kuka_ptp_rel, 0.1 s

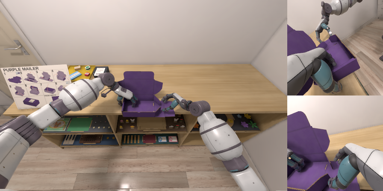R joints 15 30 -14 107 49 -49 38, 629 -146 49, 7 71 -70, 99 -11 -1, 67, tips 21 14 153, 30 102 154, 6 102 154. L joints 55 38 -58 87 85 -67 -58, 649 126 24, 1 3 -100, 0 100 3, 66, tips 21 -15 154, 30 -101 155, 6 -101 154. Torso joints 553. Base. Head 0 48. Camera 122 1 712, 67 0 -74, 0 -100 0

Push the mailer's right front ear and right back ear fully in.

R: PTP_REL {A1 0.24, A2 -0.94, A3 -0.54, A4 0.05, A5 -1.33, A6 -0.22, A7 0.63}
R: GRIP(66.7)
L: PTP_REL {A1 0.01, A2 -0.01, A3 -0.02, A4 0.02, A5 -0.03, A6 0.00, A7 0.05}
L: GRIP(76.2)
L: SET_middle({middle_x -1.2, middle_y -0.6, middle_z 0.0})
